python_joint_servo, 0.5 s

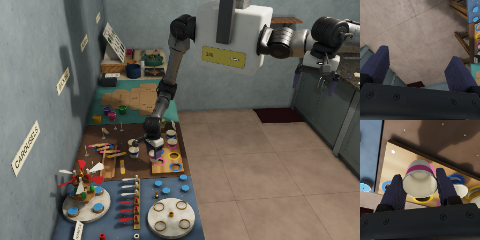R joints -7 16 -17 102 13 -90 40, 336 -226 89, 0 0 -100, -34 -94 0, 51. L joints 147 78 -127 122 109 -100 42, 368 402 627, 0 0 -100, 0 -100 0, 94. Torso joints 597. Base. Camera 1298 408 1000, -76 -39 -53, -47 88 3
right.servo_j([-0.120, 0.277, -0.300, 1.775, 0.228, -1.570, 0.692])
right.gripper.move(0.051)
left.servo_j([2.562, 1.354, -2.220, 2.130, 1.905, -1.747, 0.740])
left.gripper.move(0.094)
torso.move(0.597)
base.move(0.000, 0.000, 0.000)

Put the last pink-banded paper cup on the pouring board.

right.servo_j([-0.185, 0.240, -0.299, 1.775, 0.170, -1.521, 0.770])
